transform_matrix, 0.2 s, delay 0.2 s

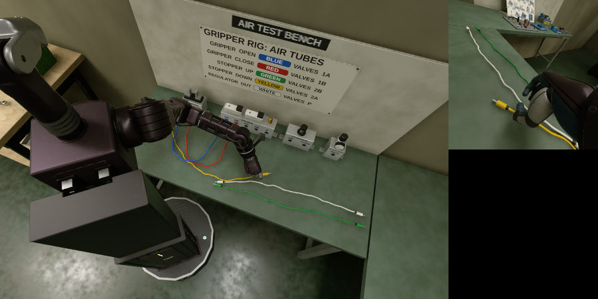R 7 -507 64, -1 -35 -94, -99 15 -5, 8, tips 15 25 91, 15 54 92, 6 37 62, -8 34 56, -18 33 50. Base. Camera -328 -222 1046, 44 -16 -89, -33 -94 1
matrix: -0.156 -0.988 -0.009 0.007 -0.926 0.149 -0.348 -0.507 0.345 -0.046 -0.937 0.064; gripper: 0.008; thumb: 0.015 0.025 0.091; index: 0.015 0.054 0.092; middle: 0.006 0.037 0.062; ring: -0.008 0.034 0.056; little: -0.018 0.033 0.050
base: 0.000 0.000 0.000

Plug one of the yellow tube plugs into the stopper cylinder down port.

matrix: -0.154 -0.988 -0.013 0.006 -0.926 0.149 -0.347 -0.519 0.345 -0.041 -0.938 0.046; ring: -0.009 0.033 0.056; little: -0.018 0.033 0.049
